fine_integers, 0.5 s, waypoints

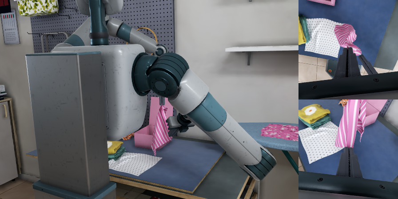R 515 -29 208, 49 62 -62, 78 -63 -2, 1. L 580 49 344, 0 0 -100, 34 -94 0, 2. Base. Camera -723 -638 657, 85 50 -20, 50 -87 -4
51500,-2911,20781,-22818,-10760,-10933,81,58028,4931,34421,-30918,-5437,-62,202,0,0,0

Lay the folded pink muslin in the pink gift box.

48469,-3377,22884,-26021,-8979,-9435,30,58989,5118,33573,-29688,-10255,-91,49,-1,-8,-3
